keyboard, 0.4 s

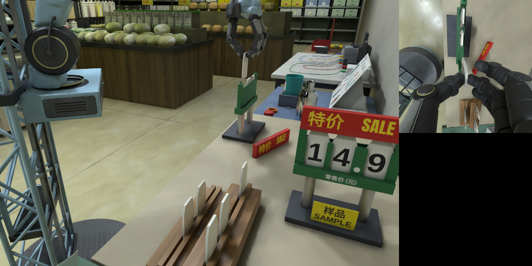R 157 143 1011, 10 99 -6, 90 -12 -42, 0, tips 0 -12 176, 30 25 178, 0 11 177, -30 25 178. Camera 466, 0 40 92, 100 0 0

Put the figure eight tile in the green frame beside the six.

> d2 f8 w3
